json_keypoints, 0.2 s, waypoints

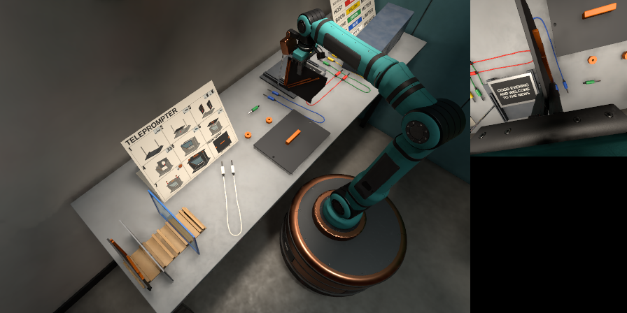R 502 -246 204, -2 0 -100, 20 98 -1, 5. Base. Camera 216 742 1058, 29 -46 -84, -85 -53 0
{"arm": {"points": [504.5, -245.8, 324.1, 500.0, -258.5, 204.2, 504.9, -234.2, 204.0]}, "base": [0.0, 0.0, 0.000]}

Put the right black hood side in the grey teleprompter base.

{"arm": {"points": [523.0, -312.8, 324.0, 521.0, -326.0, 204.4, 525.0, -306.4, 203.8]}, "base": [-0.1, 0.7, 0.000]}
